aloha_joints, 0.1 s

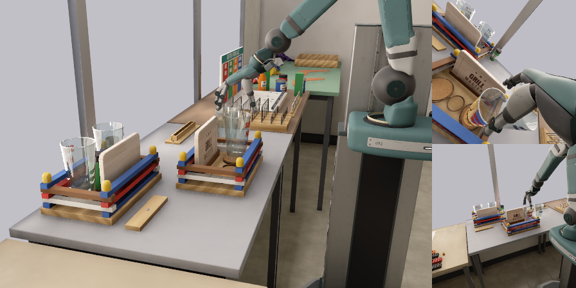R joints 89 3 132 7 0, 82 -447 997, 0 -2 -100, 2 -100 2, 96, tips 15 -10 124, 24 103 125, 7 104 125. Torso joints 608. Base. Camera 1338 -153 1312, -91 -26 -32, -28 96 1
[1.554, 0.051, 2.308, 0.121, -0.004, 1.00, 0.015, -0.010, 0.124, 0.024, 0.103, 0.125, 0.007, 0.104, 0.125, 0.608, 0.000, 0.000, 0.000]

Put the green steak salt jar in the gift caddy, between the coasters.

[1.534, 0.115, 2.180, 0.173, -0.072, 0.87, 0.015, 0.001, 0.125, 0.024, 0.096, 0.125, 0.007, 0.094, 0.125, 0.608, 0.000, 0.000, -0.001]
